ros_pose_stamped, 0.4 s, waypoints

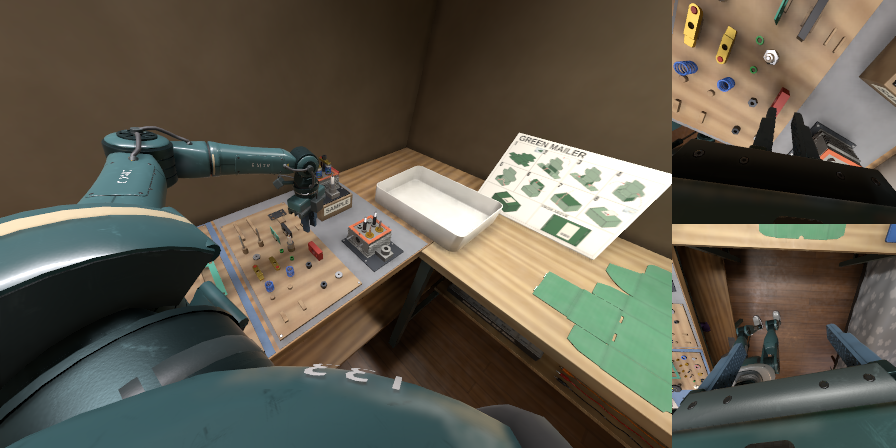R 367 -310 493, 0 0 -100, 0 -100 0, 110. L 445 427 117, 0 0 -100, 100 8 0, 22. Base. Head 38 42. Camera 95 52 580, 58 46 -67, 62 -79 0
right_pose: {position: {x: 0.3674, y: -0.3100, z: 0.4929}, orientation: {x: -1.000, y: 0.001, z: 0.000, w: 0.000}}
right_gripper: {position: 0.1100}
left_pose: {position: {x: 0.4455, y: 0.4274, z: 0.1170}, orientation: {x: -0.679, y: -0.734, z: 0.000, w: 0.002}}
left_gripper: {position: 0.0217}
base: {forward: 0.0000, left: 0.0000, turn_left: 0.000}
head: {pan: 0.664, tilt: 0.734}

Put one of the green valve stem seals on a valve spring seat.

right_pose: {position: {x: 0.3673, y: -0.3101, z: 0.4930}, orientation: {x: -1.000, y: 0.001, z: 0.000, w: 0.000}}
left_pose: {position: {x: 0.3769, y: 0.5048, z: 0.0879}, orientation: {x: -0.611, y: -0.792, z: 0.003, w: 0.004}}
head: {pan: 0.662, tilt: 0.733}
